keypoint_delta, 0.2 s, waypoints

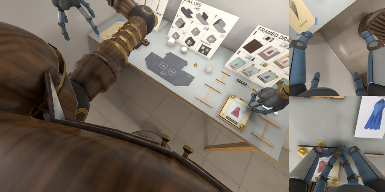R 690 707 261, 0 100 0, 16 0 -99, 16, tips 0 -18 178, 17 -5 178, 4 17 178, -19 4 178. L -359 426 643, 0 100 0, 89 0 -45, 195, tips 0 110 179, 110 0 179, 0 -110 179, -110 0 179. Base. Camera 743, 0 90 43, 100 0 0

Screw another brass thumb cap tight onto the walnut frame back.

R499500500503499483498499514t500514492i479505488m496479488r521496488 L500500500500500499500500500 B500500500
